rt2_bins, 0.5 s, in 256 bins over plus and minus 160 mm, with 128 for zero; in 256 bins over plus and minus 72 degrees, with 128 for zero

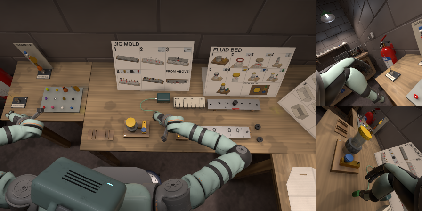R 403 -182 74, 7 -4 -100, 69 72 2, 30, tips 13 18 104, 20 61 106, 5 61 106. L 389 474 186, 42 27 -87, -14 -93 -35, 72, tips 13 3 105, 19 -82 106, 5 -82 105. Base. Camera 43 -186 1187, 38 1 -93, 1 -100 0

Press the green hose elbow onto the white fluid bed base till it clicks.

0 133 119 118 128 131 164 159 128 128 128 128 128 128 128 128 128 128 128 128 128 128 128 26 128 128 128 128 128 128 128 128 128 128 128 128
